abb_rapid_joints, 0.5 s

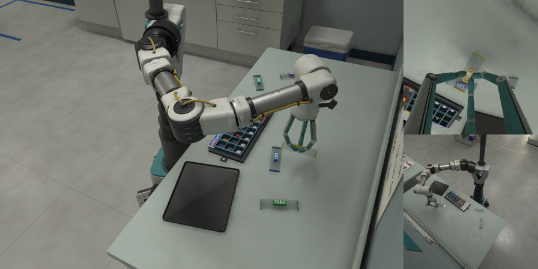R joints 95 60 -81 87 -91 99 -51, 572 -341 937, 1 0 -100, -22 -97 0, 10, tips 0 -19 199, 6 4 200, -6 4 200. Torso joints 282. Base. Camera 501 -1172 1744, -22 70 -68, 97 24 -7
MoveAbsJ [95.5,60.4,-80.9,86.6,-91.2,98.7,-51.0], vmax, fine, tool0;
g_MoveTo 9.6;
Set_thumb [0.0,-19.3,199.5];
Set_index [6.1,3.9,199.6];
Set_middle [-5.8,3.9,199.6];
Set_torso [282.4];
Set_base [0.0,0.0,0.0];

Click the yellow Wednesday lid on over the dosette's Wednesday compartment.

MoveAbsJ [95.2,63.2,-80.8,109.4,-87.2,98.5,-29.3], vmax, fine, tool0;
g_MoveTo 0.0;
Set_thumb [0.0,-14.6,197.8];
Set_index [3.0,0.2,198.2];
Set_middle [-1.8,-0.8,197.6];
Set_torso [283.9];
